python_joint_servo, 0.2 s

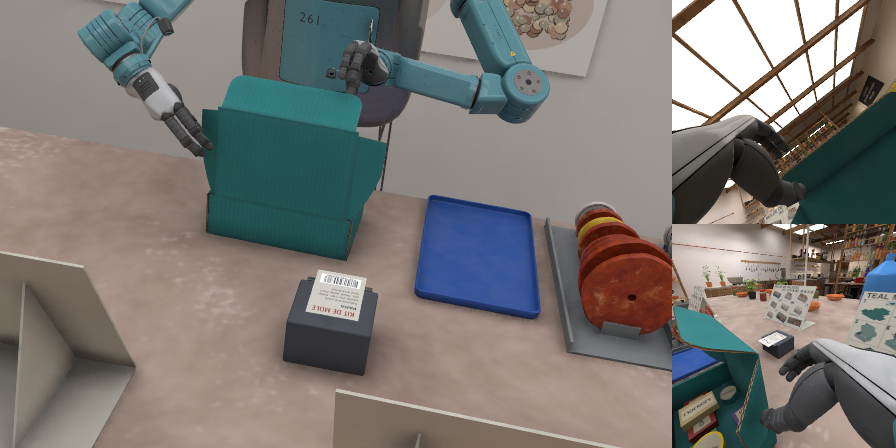R joints 55 27 -25 74 80 -75 6, 589 -144 190, -28 61 -74, 91 42 0, 55, tips 15 12 124, 21 82 125, 5 82 125. L joints 53 37 -79 130 -51 -78 86, 512 82 285, 92 -13 -38, -38 2 -92, 51, tips 15 -14 124, 21 -80 125, 4 -80 125. Torso joints 296. Base. Camera 1772 187 747, -87 -6 -50, -14 98 12
right.servo_j([0.966, 0.471, -0.439, 1.285, 1.399, -1.307, 0.111])
right.gripper.move(0.055)
right.move_thumb(0.015, 0.012, 0.124)
right.move_index(0.021, 0.082, 0.125)
right.move_middle(0.005, 0.082, 0.125)
left.servo_j([0.933, 0.649, -1.378, 2.269, -0.889, -1.360, 1.510])
left.gripper.move(0.051)
left.move_thumb(0.015, -0.014, 0.124)
left.move_index(0.021, -0.080, 0.125)
left.move_middle(0.004, -0.080, 0.125)
torso.move(0.296)
base.move(0.000, 0.000, 0.000)

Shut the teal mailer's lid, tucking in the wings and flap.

right.move_thumb(0.016, 0.012, 0.124)
right.move_index(0.021, 0.081, 0.125)
right.move_middle(0.004, 0.082, 0.125)
left.servo_j([0.998, 0.789, -1.292, 2.353, -0.593, -1.241, 1.529])
left.gripper.move(0.055)
left.move_thumb(0.015, -0.012, 0.124)
left.move_index(0.021, -0.082, 0.125)
left.move_middle(0.004, -0.082, 0.126)
